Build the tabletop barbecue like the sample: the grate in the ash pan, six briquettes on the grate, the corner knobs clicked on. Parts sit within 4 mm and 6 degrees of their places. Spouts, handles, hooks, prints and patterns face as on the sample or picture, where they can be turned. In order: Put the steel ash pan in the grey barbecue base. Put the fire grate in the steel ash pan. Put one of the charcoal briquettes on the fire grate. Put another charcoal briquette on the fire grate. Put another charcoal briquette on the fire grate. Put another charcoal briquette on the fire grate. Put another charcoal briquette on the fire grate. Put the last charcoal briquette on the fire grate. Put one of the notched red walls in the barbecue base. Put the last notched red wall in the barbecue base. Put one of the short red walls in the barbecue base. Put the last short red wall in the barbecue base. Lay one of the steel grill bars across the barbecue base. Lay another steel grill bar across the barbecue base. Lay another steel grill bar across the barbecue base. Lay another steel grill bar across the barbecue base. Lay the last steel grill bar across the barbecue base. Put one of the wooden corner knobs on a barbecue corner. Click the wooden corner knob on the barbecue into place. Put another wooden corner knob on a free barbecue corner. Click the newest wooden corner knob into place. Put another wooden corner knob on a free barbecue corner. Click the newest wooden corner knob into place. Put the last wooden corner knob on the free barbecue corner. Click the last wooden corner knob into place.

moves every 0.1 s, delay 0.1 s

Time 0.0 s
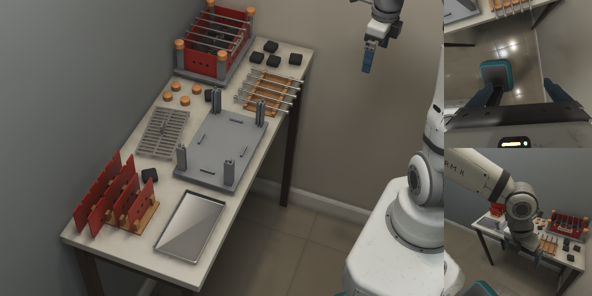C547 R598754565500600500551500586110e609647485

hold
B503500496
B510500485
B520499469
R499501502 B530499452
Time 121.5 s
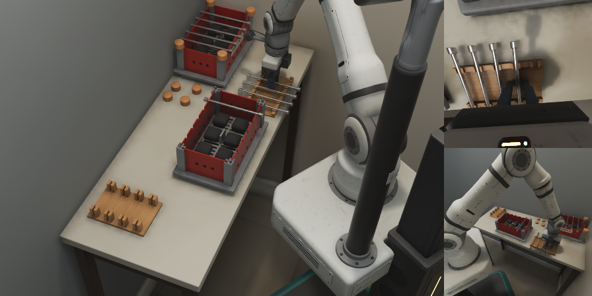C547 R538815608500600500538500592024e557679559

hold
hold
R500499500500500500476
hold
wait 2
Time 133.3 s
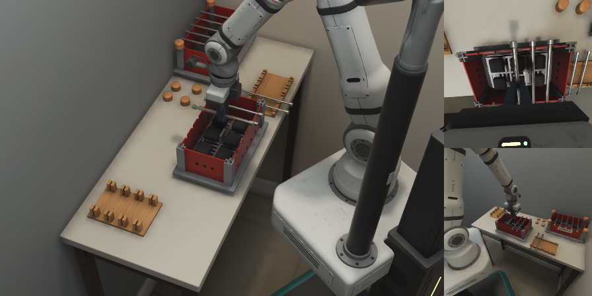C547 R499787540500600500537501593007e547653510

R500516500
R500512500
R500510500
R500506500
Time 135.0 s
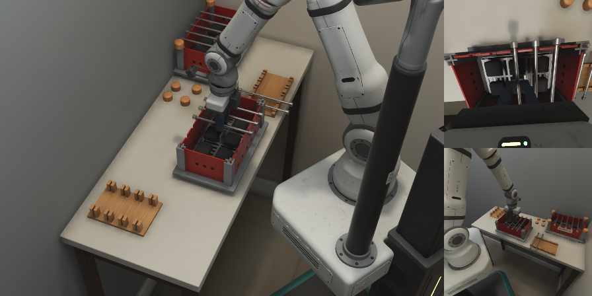C547 R499789540499600501537500593024e547653510

R519470530499501500500
R525483540
R528497545
R529507546
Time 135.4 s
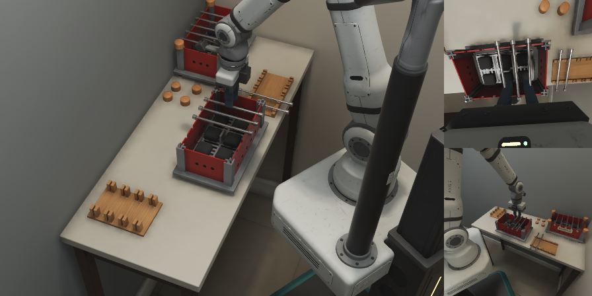C547 R508778554499600500538501593024e556651513

R528515545
R527520545
R527525543
R526528541
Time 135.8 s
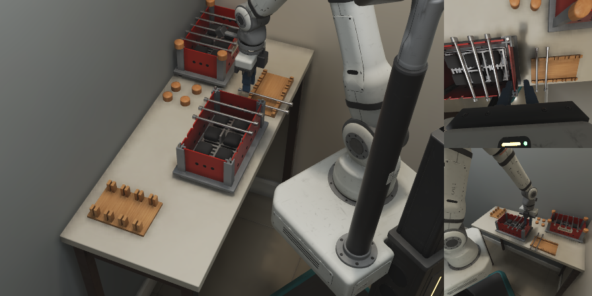C547 R520785573499600499538501593024e556656527

R523533537
R520538533
R515537524
R509531513501501500500
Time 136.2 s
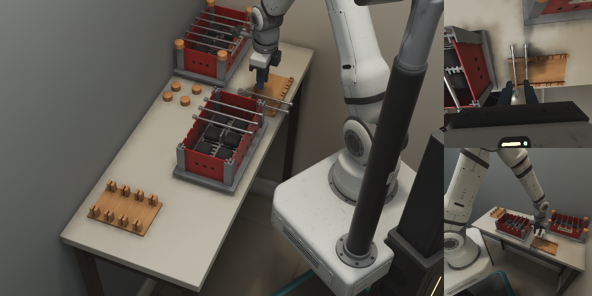C547 R530799589499600499538501593024e555665542

R503520505
R501509501
hold
hold
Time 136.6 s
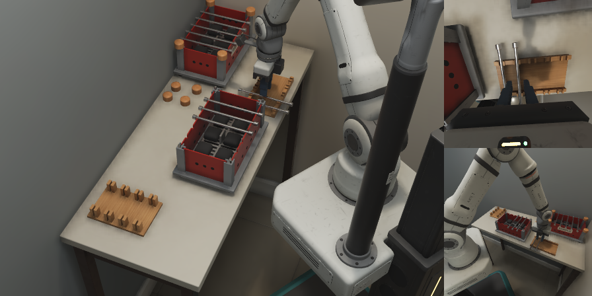C547 R531806591499600500538500592024e554669546

R500500500
R500505501
R500514501
R501520501
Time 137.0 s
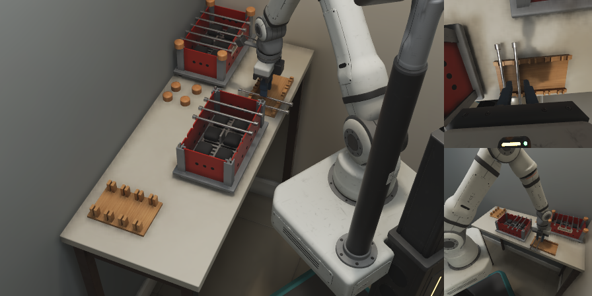C547 R531809591499600500538500592024e553670548

R500520500
R500514500
R500506500
R500501500
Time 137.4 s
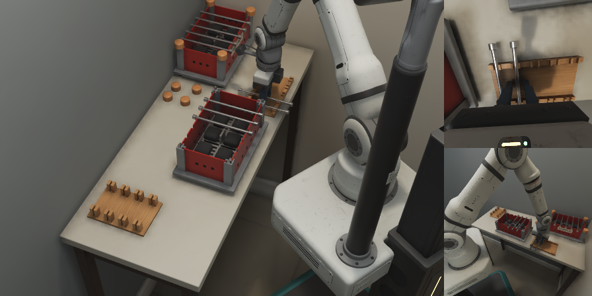C547 R532815591499600500538500592024e552674551

hold
hold
R500500500500500500476
hold
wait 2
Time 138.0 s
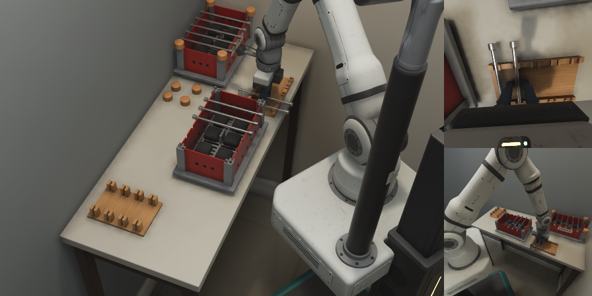C547 R532815591499600500538500592016e552674552

hold
hold
R500493500
R500483500
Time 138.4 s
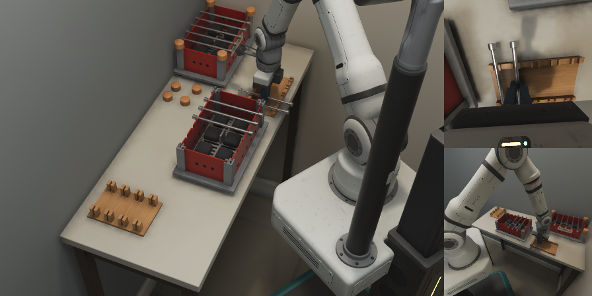C547 R532815591499600500538500592007e552674551

R499470497
R496459492
R491454484
R486457476
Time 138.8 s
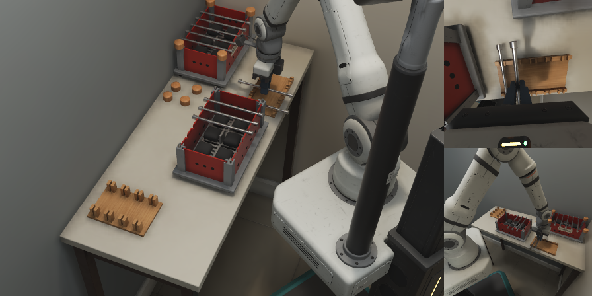C547 R530801589499600500538500592007e555664540

R482464469500499500500
R479471463
R476478459
R475483457499500500500
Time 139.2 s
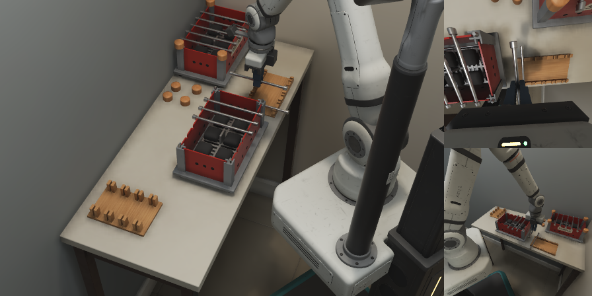C547 R522786575499600501538499593007e556655524

R474488457
R474493456
R473496455
R473498455
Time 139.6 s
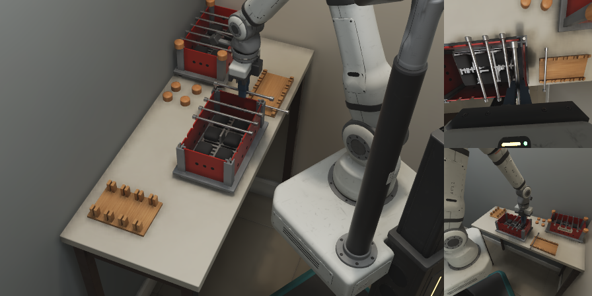C547 R511782556500600501538500593007e554651513

R473501456499499500500
R474503456
R477504462
R483503472
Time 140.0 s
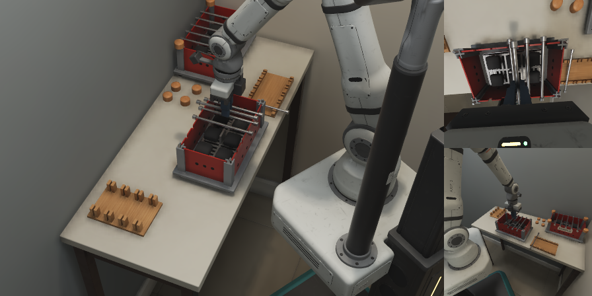C547 R500782537500600500537500593007e549651506

R490502484
R495501493
hold
hold
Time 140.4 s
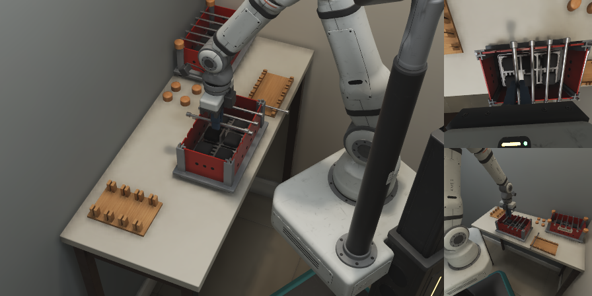C547 R496783531500600500537500593007e548652505

hold
R500510500
R500519500
R500521500
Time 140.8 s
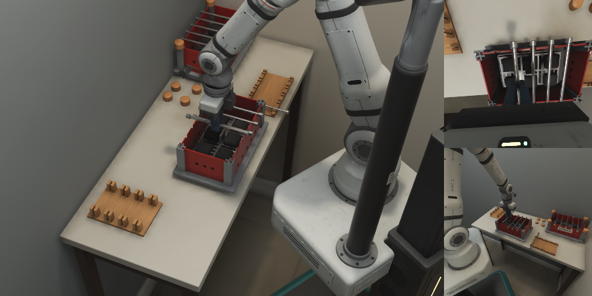C547 R496787531500600500537501593007e545653506

R500516500
R501512500
R500510500
R500506500
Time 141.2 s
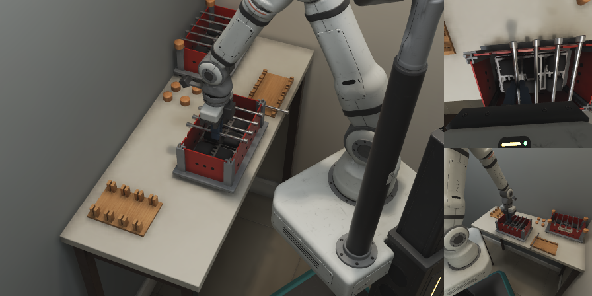C547 R496793531500600500537500593007e540656509

hold
hold
hold
R500500500500500500517
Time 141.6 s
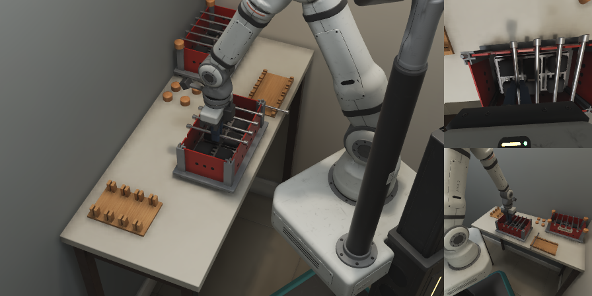C547 R496794531500600500537500593007e540656509

hold
hold
hold
R500498500
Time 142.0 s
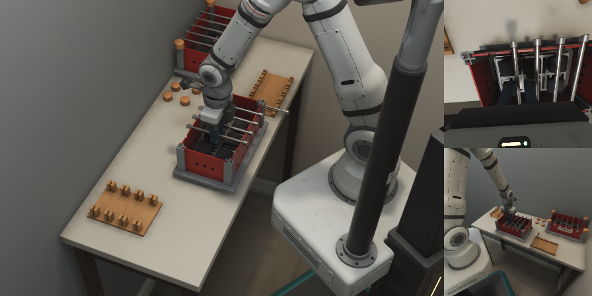C547 R496794531500600500537500593024e540656509

R500489500
R502479503
R509472514
R517472527
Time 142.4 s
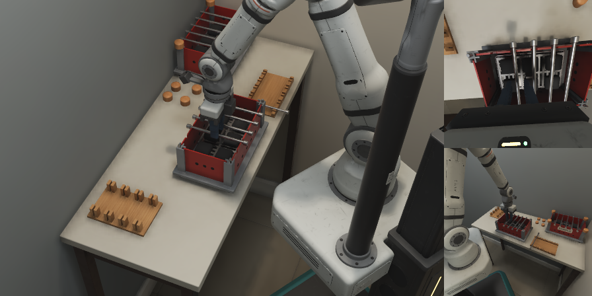C547 R497786534499600500537500593024e546653507

R522478536500501500500
R525486541
R527493544
R528498544
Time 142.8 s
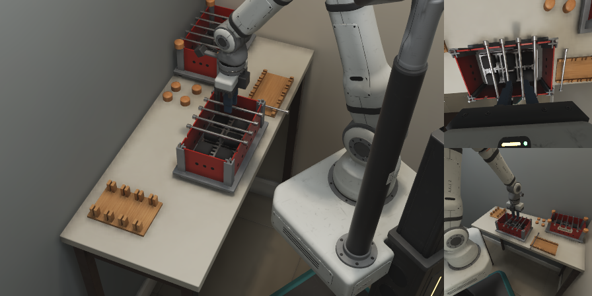C547 R508779551499600499538501593024e555650511

R528503544
R527506544
R527511543
R526516542
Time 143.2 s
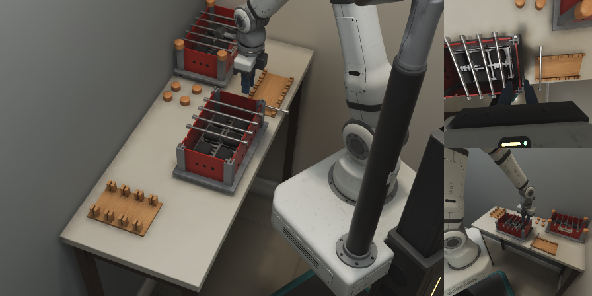C547 R520782569499600499538501593024e558653521

R523525538
R519533531
R511540518
R504541508
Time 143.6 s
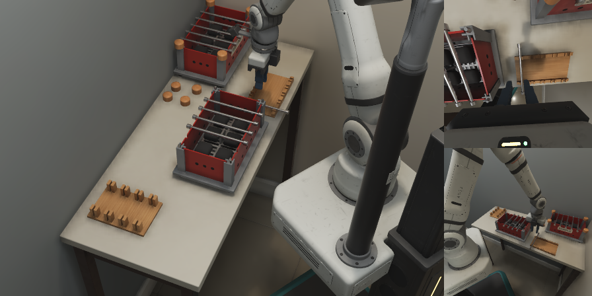C547 R528795582499600499538501593024e556661535

R501535501
R500525500
R500513499
hold
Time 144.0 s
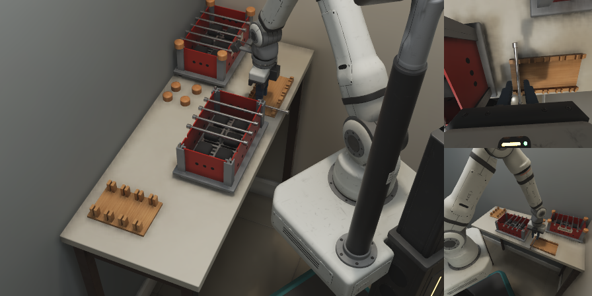C547 R528806583500600500538500593024e552667542

hold
hold
R500509500500501500500
R501518500
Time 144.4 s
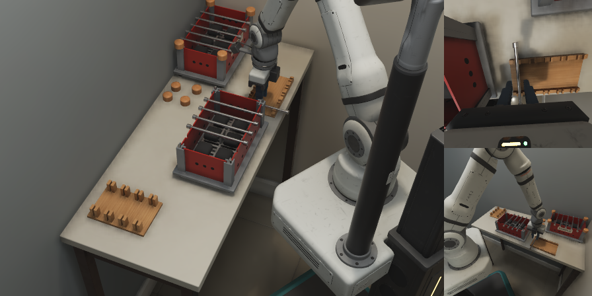C547 R528808583499600500538500592024e551668543

R501521501
R500518501
R500510500
hold
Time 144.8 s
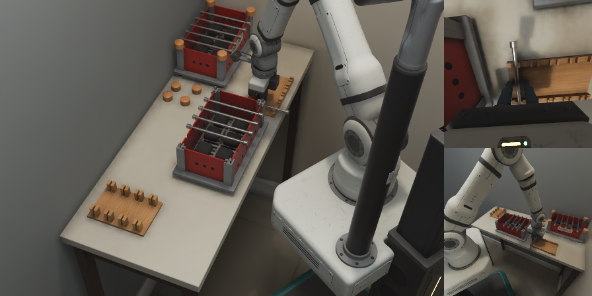C547 R528815583500600500539500592024e549672548

hold
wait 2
R500500499500500500476
hold
R500500500
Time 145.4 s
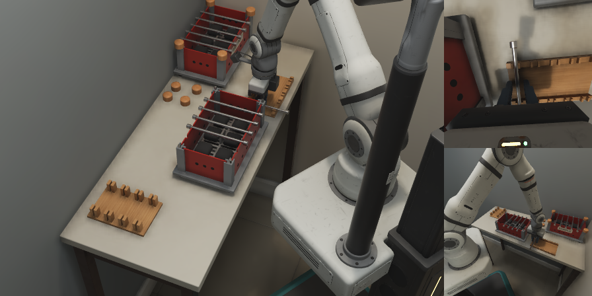C547 R528815583500600500538500592024e549672548

hold
hold
hold
R500494500
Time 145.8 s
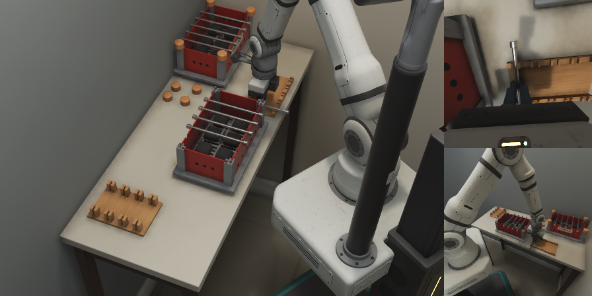C547 R528815583500600500538500592007e549672548

R500484500
R500471499
R499459497
R496453493
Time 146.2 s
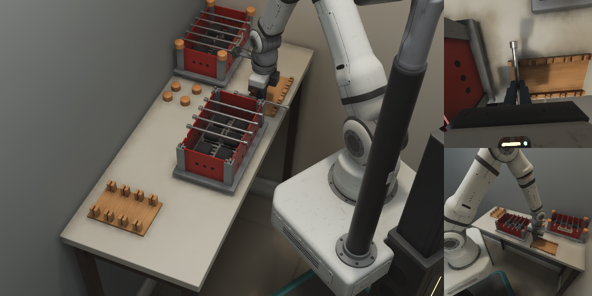C547 R528807583499600500539500592007e553665541

R492453486
R487458478
R483464471500499500500
R480470466
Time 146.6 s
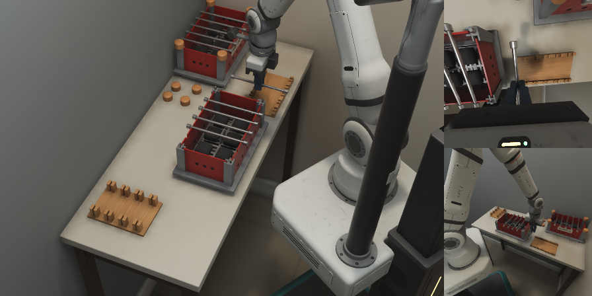C547 R524787576500600500538500592007e557655525

R477476462
R476482459
R475487458
R475492457
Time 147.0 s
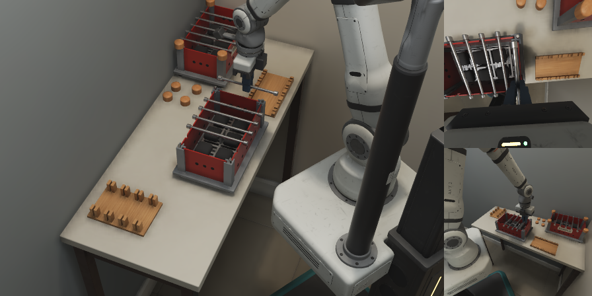C547 R514778559500600501538500593007e558650512

R474496457
R474500456
R474503456499499500500
R474506458
